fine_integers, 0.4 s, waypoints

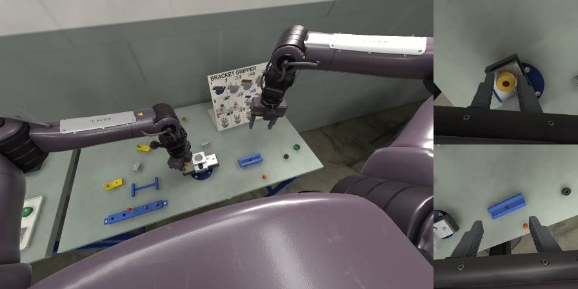R 431 -301 232, 0 0 -100, -33 -94 0, 65. L 422 33 94, 0 0 -100, 86 -52 0, 32. Base. Camera 123 -23 677, 52 -16 -84, -30 -96 0
43050,-30148,23242,-30932,5334,40,6487,42155,3256,9369,27321,15437,16,3177,0,0,0

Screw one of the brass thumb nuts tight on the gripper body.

43011,-30156,23221,-30938,5338,42,6487,42252,3231,9366,17983,25752,84,3177,-3,9,2
